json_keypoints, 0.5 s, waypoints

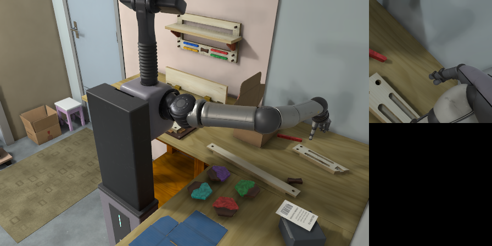R 534 -511 1013, 1 1 -100, 98 -19 1, 81, tips 13 -9 104, 20 88 105, 6 88 105, -8 34 55. Base. Camera -656 -754 1728, 66 54 -53, 64 -77 1
{"arm": {"points": [532.5, -512.0, 1133.0, 484.3, -501.6, 1012.6, 583.0, -520.9, 1013.4], "thumb": [12.7, -8.6, 103.8], "index": [20.3, 87.6, 104.9], "middle": [5.6, 87.8, 105.3], "ring": [-8.3, 34.2, 55.0]}, "base": [0.0, 0.0, 0.000]}

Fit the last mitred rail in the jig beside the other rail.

{"arm": {"points": [534.6, -552.6, 1063.6, 485.5, -543.2, 943.5, 584.2, -562.6, 943.7], "thumb": [12.5, -8.7, 104.1], "index": [20.3, 87.7, 105.1], "middle": [5.5, 88.5, 104.7], "ring": [-8.5, 34.0, 54.8]}, "base": [-0.2, 0.2, 0.000]}
